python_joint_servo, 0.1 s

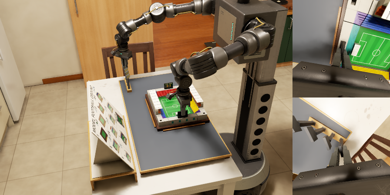R joints 88 16 -130 35 -63 31 -108, 678 -360 152, 0 0 -100, 71 -70 0, 12. L joints 89 27 -119 113 -63 -12 -6, 435 204 117, 0 0 -100, 1 -100 0, 6. Torso joints 796. Base. Camera 816 1438 1090, -12 -82 -56, -98 19 -6
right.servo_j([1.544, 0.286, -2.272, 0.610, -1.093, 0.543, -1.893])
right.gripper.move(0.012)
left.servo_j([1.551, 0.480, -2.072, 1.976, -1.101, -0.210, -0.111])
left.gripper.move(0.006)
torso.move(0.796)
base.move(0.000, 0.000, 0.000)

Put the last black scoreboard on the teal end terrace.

right.servo_j([1.539, 0.286, -2.271, 0.611, -1.088, 0.538, -1.891])
left.servo_j([1.548, 0.480, -2.072, 1.975, -1.099, -0.213, -0.113])
left.gripper.move(0.000)
